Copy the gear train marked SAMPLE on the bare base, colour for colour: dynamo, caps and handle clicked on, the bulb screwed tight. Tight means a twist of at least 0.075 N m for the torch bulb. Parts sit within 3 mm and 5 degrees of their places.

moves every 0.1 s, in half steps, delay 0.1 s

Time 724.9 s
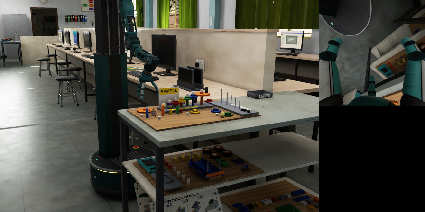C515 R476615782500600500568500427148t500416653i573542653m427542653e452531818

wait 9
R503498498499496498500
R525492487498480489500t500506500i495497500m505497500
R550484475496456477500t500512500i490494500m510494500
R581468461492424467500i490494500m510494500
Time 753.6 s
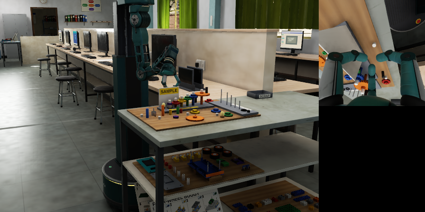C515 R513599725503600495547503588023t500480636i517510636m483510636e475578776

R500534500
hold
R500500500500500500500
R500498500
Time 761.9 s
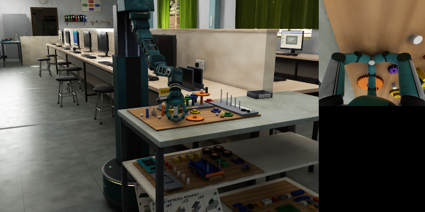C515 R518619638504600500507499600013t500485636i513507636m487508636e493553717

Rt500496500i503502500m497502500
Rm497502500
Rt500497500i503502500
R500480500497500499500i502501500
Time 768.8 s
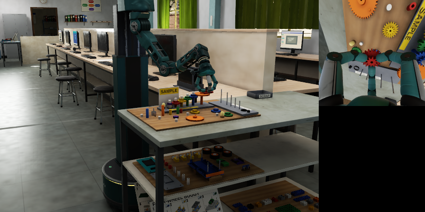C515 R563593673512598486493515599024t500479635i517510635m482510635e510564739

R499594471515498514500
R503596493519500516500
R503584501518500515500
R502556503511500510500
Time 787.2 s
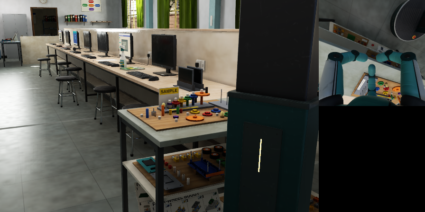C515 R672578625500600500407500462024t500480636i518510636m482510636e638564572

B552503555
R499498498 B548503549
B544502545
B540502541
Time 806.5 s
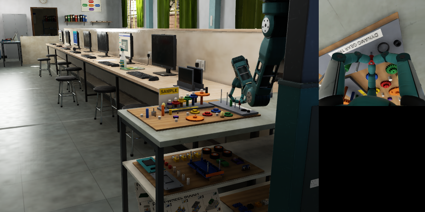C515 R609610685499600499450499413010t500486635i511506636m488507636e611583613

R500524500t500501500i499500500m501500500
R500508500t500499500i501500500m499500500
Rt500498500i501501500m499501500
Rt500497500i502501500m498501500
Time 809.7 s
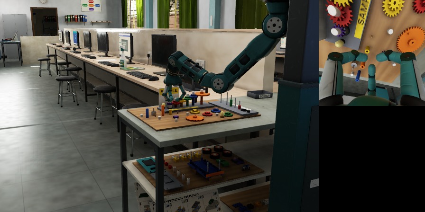C515 R510600668501600500528500404024t500480637i517510637m482510636e565563617

R458518492501490502500
R483510499
hold
hold
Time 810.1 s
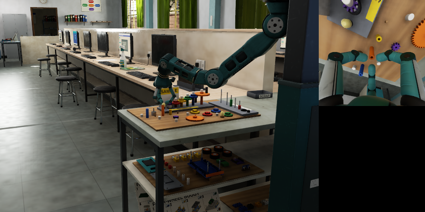C515 R502603666501600500534500406024t500480637i517510637m482510636e563561617

hold
hold
R500518500
R502534499t500503500i497498500m502499500
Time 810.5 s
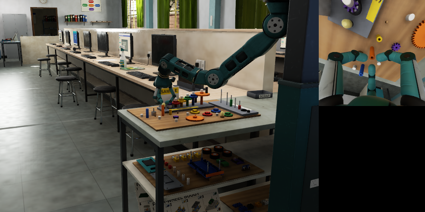C515 R502603667500600500534500406024t500480637i517510637m482510636e563561617

R502534499t500505500i495497500m504498500
R500518500t500505500
R500508500t500504500i495497500m504498500
Rt500504500m504498500
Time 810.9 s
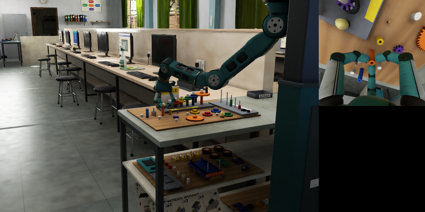C515 R502609666500600500534500406015t500485637i513508637m486508636e564562616

Rt500501500i499500499m502499500
R500498500t500502498i496498496m504498497
R500484500t500504496i492495493m507496494
R500466500t500506495i491495493m509495493
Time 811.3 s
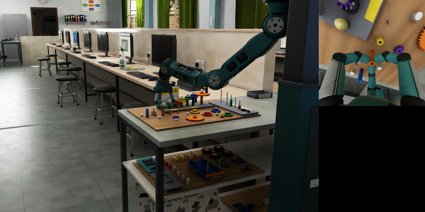C515 R502609666500600500534500406011t500486636i512507636m487507636e564562616

R501448502t500504497i493496496m506496496
R506440506t500503498
R531448521500506500500
R558466538500512500500
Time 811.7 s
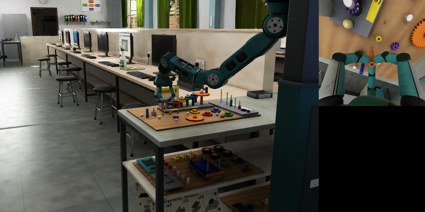C515 R503598667500600500534500406010t500487635i511506636m488507635e563561618

R580478552500518500500t500504497i493496495m507496495
R589478559499520498500m508495494
R593478561499520498500
R593480561500520500500t500505497i492495494
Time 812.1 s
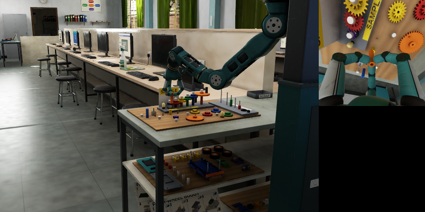C515 R520593678500600500522500402010t500487635i511506636m488507635e571563623

R593482561500520500500
R593482561499520498500
R593482561499518498500
R591482562500518500500
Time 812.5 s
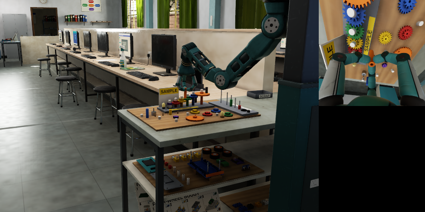C515 R539589690500600500508500400010t500487635i511506636m488507635e579564630

R593482561500520500500m509495494
R593482561502520499500m509495493
R593482561502520499500i491495493
R593484561499520498500
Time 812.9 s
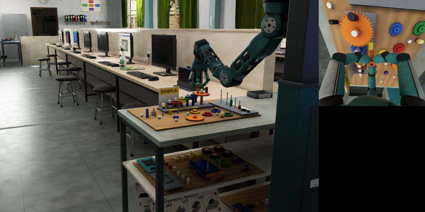C515 R558585703499600500494500400010t500487635i511506636m488507635e587562638

R593486561499520498500
R594486563502520499500
R593488561502520499500
R589488559500520500500
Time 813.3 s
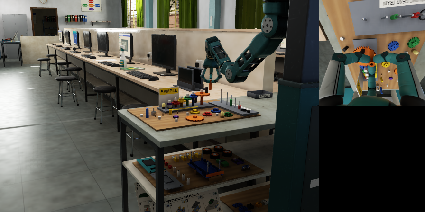C515 R577582716500600500480500402010t500487635i511506636m488507635e595558646

R571498548500516500500
R550508533502510499500
R525508515502506499500
hold
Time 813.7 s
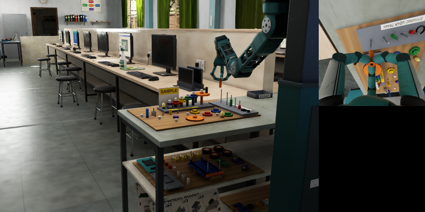C515 R591583724500600500470500405010t500487635i511506636m488507635e600554650

R500500500
hold
hold
R500504500497500499500
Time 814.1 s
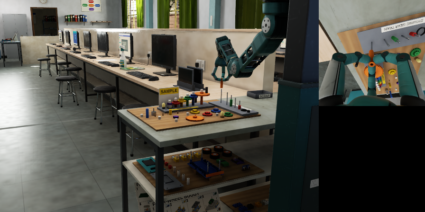C515 R591583725500600500469500405010t500487635i511506636m488507635e600554650

R501508502495500499500
R501512502495500499500
R500512500
R500512500
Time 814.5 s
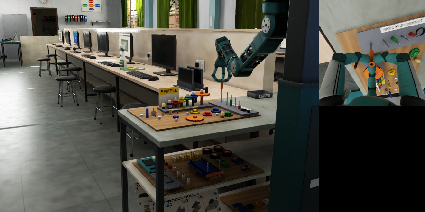C515 R591585725501600497469497405010t500487635i511506636m488507635e600553651

R500510500
R500508500m510494493
hold
hold
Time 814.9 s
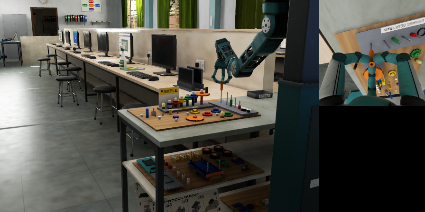C515 R591587725501600497469497405010t500487635i511506636m488507635e600554650

hold
R500522500
R500544500
R502566499
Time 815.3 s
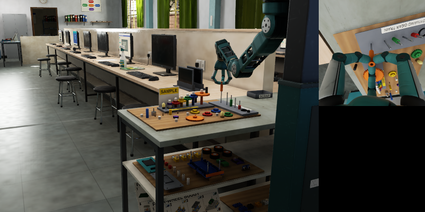C515 R591591725501600497469497405010t500487635i511506636m488507635e600555649

R500572500
R500568500
R500552500t500504497i493496495m508495494
R500532500t500501499i498499498m503498498
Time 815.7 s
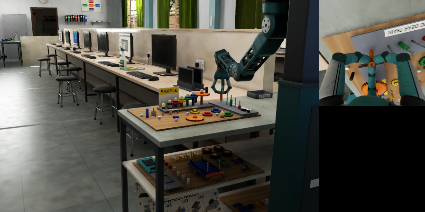C515 R591604725501600497469497405010t500487635i511506636m488507635e601559647

R500516500t500499500i501500500m499500500
Rt500498500i501501500m499501500
Rt500498500i502501500m498501500
Rt500497500i502501500m498501500
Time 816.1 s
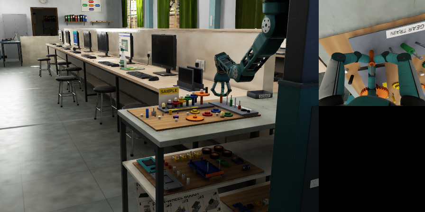C515 R591606725501600497469497405013t500485635i512507636m486508635e601559646

Rt500496500i503502500m497502500
Ri504502500
R502494499t500498501m498501501
R502470499t500499501i502501501
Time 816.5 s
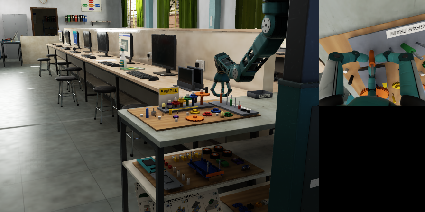C515 R591606725501600497469497405020t500481635i516509636m484510635e601559646

R500442500t500498501i502501501
R498424501
R492426495500498500500m499500500
R466446478500492500500
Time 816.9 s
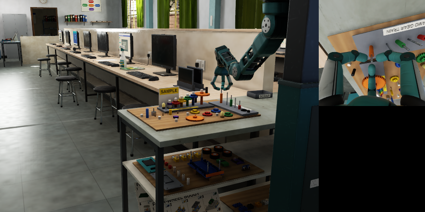C515 R591592724501600498470498405023t500480636i517510636m483510636e600557649

R437470461498486501500
R415490448498480501500
R406496444500478500500
R404502441500478500500
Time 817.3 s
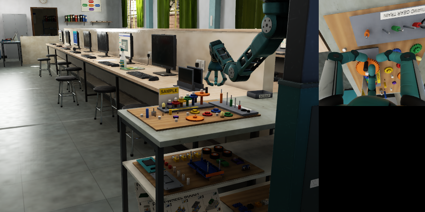C515 R575588715500600498482498402024t500480636i517510637m483510636e593560644

R405504438500480500500
R406506440498478501500
R406506440498478501500
R404508441501478502500
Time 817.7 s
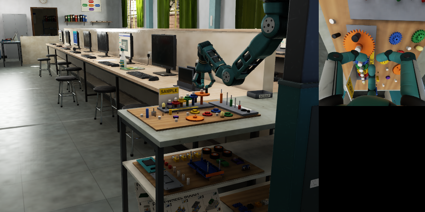C515 R556589703501600498497498400024t500480636i517510637m482510636e585562636

R404510441501478502500
R404510441501478502500
R404510441500480500500
R406512440500480500500
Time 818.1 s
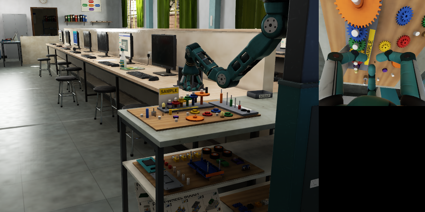C515 R536592690501600499513499401024t500480636i517510637m482510636e577563629

R405510443499478503500
R405512443499478503500
R404514441501478502500
R406516440501480502500
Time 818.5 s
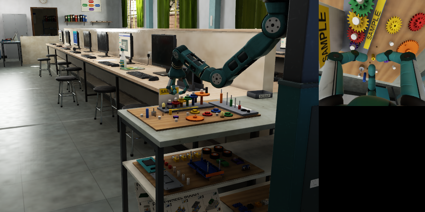C515 R516594678501600499528499404024t500480636i517510637m482510636e568561623

R407516442501480502500
R407518442501478502500
R407518442501478502500
R407522442501480502500
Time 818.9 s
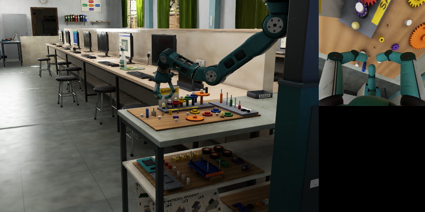C515 R496598666501600500542500409024t500480636i517510637m482510636e559556618

R413526445501480502500
R433532458501484502500
R460532475499490503500
R482522490
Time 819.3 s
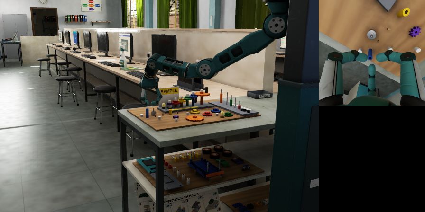C515 R482604657501600500552500415024t500480636i517510637m482510636e551549615

hold
hold
R501500502500500500500
hold
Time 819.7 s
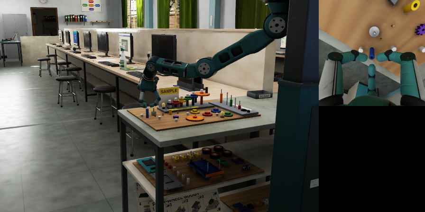C515 R482605657500600500552500415024t500480636i517510637m482510636e551548615

R500500500
R502504499
R500518500
R500532500t500503500i498499500m502499500
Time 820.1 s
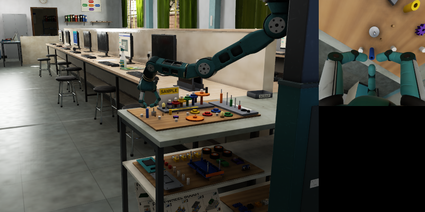C515 R481607657500600500553500415024t500480636i517510637m482510636e551548615

R500530500t500505500i496497500m504498500
R500520500t500505500
Rt500504500i496497500m504498500
Rt500504500i495497500m504498500
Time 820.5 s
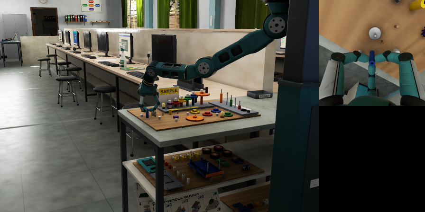C515 R481611657500600500552500415015t500485636i513508637m486508636e550548615

R500500500t500504500m504498500
Rt500501498i496498497m504498497
Rt500504496i493496493m507496494
Rt500506494i489494490m510494491
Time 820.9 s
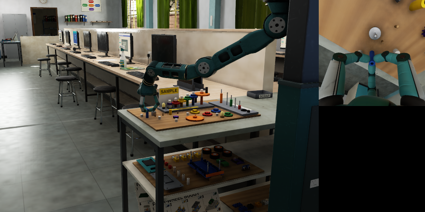C515 R481611657500600500552500415010t500486636i511507636m488507636e550548615

Ri490494492m509495493
Rt500506496i491495493
hold
R501494502
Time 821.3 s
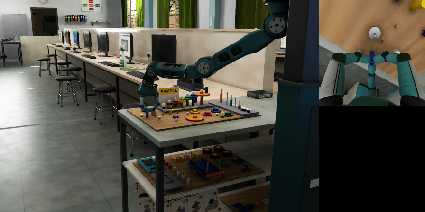C515 R481611657500600500552500415010t500487635i511506636m488507635e550548615

R501484502e500484500
R500472500e498468501
R498460501e497456499
R500454500e499458498
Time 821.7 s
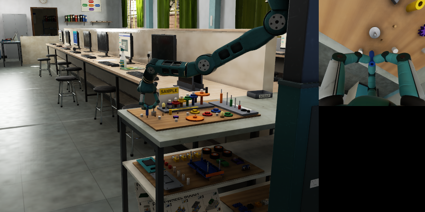C515 R481606657500600500552500415010t500487635i511506636m488507635e550543615

R500444500e502458499
R502448499e502458499
R502452499e500456500
R502456499e500454500
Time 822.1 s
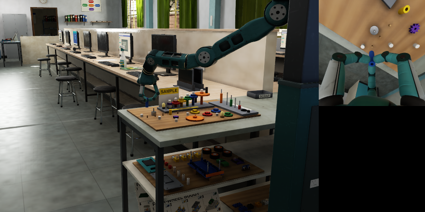C515 R481595657500600500552500415010t500487635i511506636m488507635e551534615

R500456500e498452501
R500456500e498452501
R500452500e500454500
R500454500e500454500
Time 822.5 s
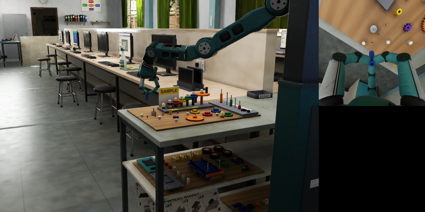C515 R481586657500600500552500415010t500487635i511506636m488507635e551524615

R500452500e500454500
R500454500e500454500
R500454500e500454500
R500456500e500454500
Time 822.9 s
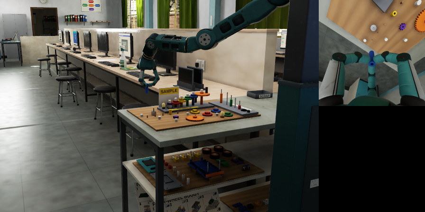C515 R481576657500600500552500415010t500487635i511506636m488507635e551514615

R500456500e500456500
R500458500e500456500
R500456500e500456500
R500456500e500456500
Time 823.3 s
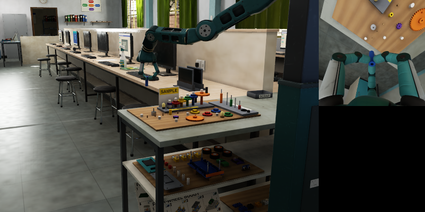C515 R481567657500600500552500415010t500487635i511506636m488507635e551505615

R500462500e500456500
R500472500e498458501
R501484502e500474500
hold
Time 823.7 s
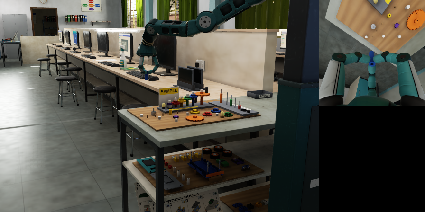C515 R481561657500600500552500415010t500487635i511506636m488507635e550497615

hold
R500498500
hold
hold
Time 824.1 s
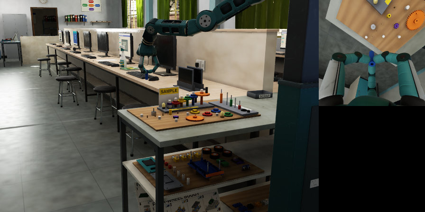C515 R481561657500600500552500415010t500487635i511506636m488507635e551498615

R526500512500504500500t500505497i491494493m509494493
R555502525500508500500
R584510539500512500500
R595514546500514500500
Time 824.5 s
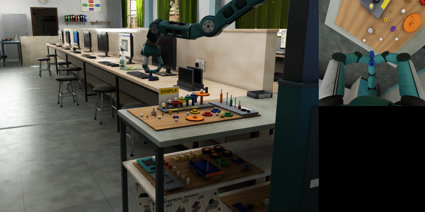C515 R491562662499600500548500412010t500487635i511506636m488507635e558507615

R601518549499514498500
R600518547499514498500
R600518547500514500500
R601520549502514499500
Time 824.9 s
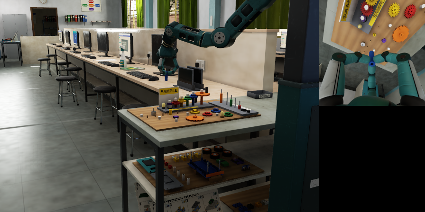C515 R512565672499600500539500408010t500487635i511506636m488507635e572518617

R601520549501514497500
R600520547499514498500
R601522549500516500500
R601522549500516500500
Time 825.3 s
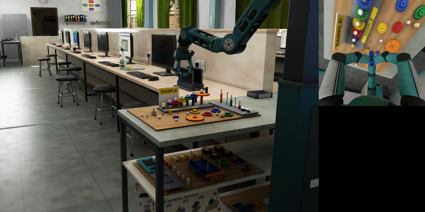C515 R533570681499600500529500404010t500487635i511506636m488507635e584524618

R600522547500514500500
R600522547502514499500
R599522548501514497500
R599520548499514498500
